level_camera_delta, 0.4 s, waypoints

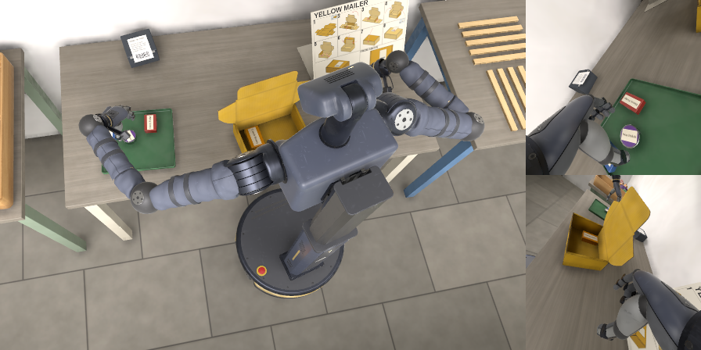R 409 1356 835, 1 100 -1, -99 1 16, 49, tips 15 3 125, 15 90 126, 6 44 74, -10 40 66, -21 39 60. L -409 1436 704, 0 100 0, -34 0 -94, 76, tips 15 -1 124, 21 -92 125, 4 -92 125, -13 -93 122, -27 -93 108. Base. Camera 1534, 6 94 35, 100 -6 0

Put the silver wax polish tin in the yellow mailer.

R500500500500500500499t500500500i500500500m500500500r500500500l500500500 L500576499500500500499t500500500i500500500m500500500r500500500l500498500 B500500500
